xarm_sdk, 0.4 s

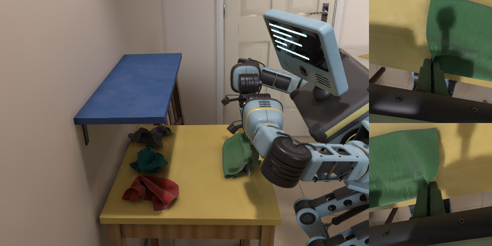R 427 -88 57, 0 1 -100, 0 -100 -1, 2. L 417 105 56, 1 0 -100, 1 -100 0, 2. Base. Camera 561 1156 715, 8 -90 -44, -100 -6 -5
right.set_servo_cartesian([426.9, -87.9, 57.3, -179.3, -0.2, 0.1])
right.set_gripper_position(19)
left.set_servo_cartesian([416.7, 104.9, 56.4, -179.9, -0.8, 0.5])
left.set_gripper_position(17)
base.move(0.0, 0.0, 0.0)

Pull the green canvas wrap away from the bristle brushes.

right.set_servo_cartesian([452.9, -87.7, 87.7, -179.4, -0.3, 0.1])
right.set_gripper_position(24)
left.set_servo_cartesian([444.6, 105.3, 88.5, -179.9, -0.8, 0.5])
left.set_gripper_position(23)
